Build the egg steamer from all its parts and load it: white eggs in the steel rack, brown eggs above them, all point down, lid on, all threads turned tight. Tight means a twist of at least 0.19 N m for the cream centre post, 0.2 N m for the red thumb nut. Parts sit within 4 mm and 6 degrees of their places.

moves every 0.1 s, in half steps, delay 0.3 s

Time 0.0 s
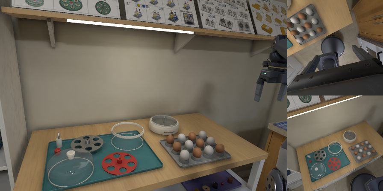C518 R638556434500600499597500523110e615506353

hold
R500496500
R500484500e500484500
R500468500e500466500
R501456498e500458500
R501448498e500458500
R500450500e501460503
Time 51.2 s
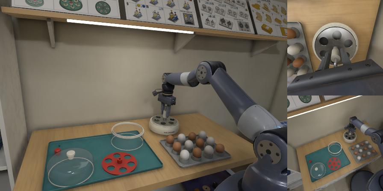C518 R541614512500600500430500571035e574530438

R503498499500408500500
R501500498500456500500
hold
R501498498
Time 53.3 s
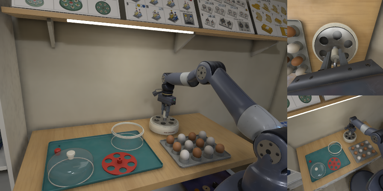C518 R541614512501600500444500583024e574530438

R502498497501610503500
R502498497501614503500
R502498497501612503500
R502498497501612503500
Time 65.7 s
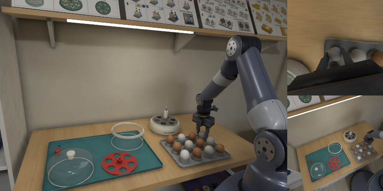C518 R594627483516598514568500427042e595502423

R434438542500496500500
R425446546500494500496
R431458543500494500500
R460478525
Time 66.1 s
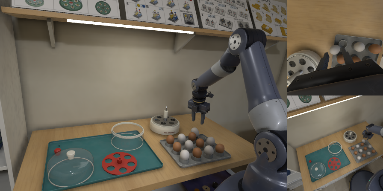C518 R584609489515598515570500429041e592498417

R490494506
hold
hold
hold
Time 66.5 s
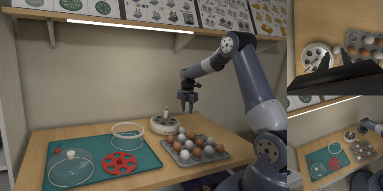C518 R571601498515598515573499431037e587501419

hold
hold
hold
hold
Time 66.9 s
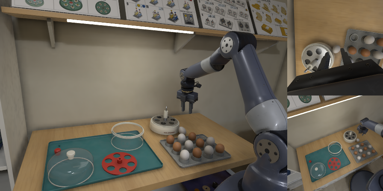C518 R571601498515598515573500431037e587501419

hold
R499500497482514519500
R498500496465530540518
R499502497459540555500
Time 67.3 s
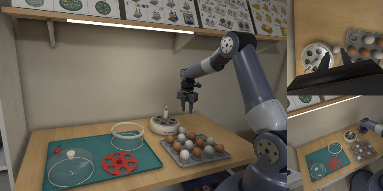C518 R571601498515598515573500431037e587501419

R498502496460544565500
R498500496462546573500
R496500495471550573500
R493508496484562563500
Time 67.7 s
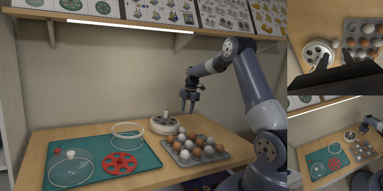C518 R570601497491599494558500419051e592506426

R491520495495574548500
R492544493499568534500
R498566496500552523500
R501572498502530513500
